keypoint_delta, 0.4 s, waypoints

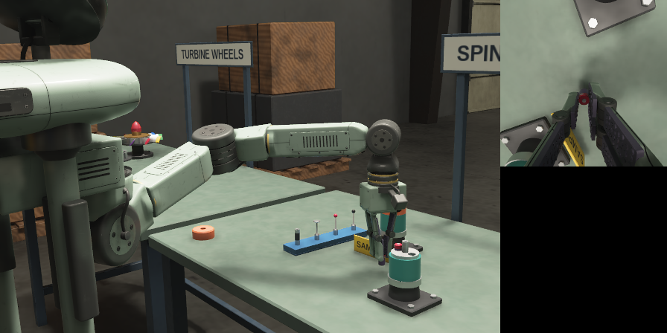R 269 451 1192, 0 100 0, -97 0 -25, 12. Base. Camera 502, -1 21 98, 100 3 0

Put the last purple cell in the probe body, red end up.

R545417423487500504515500498 B500500500
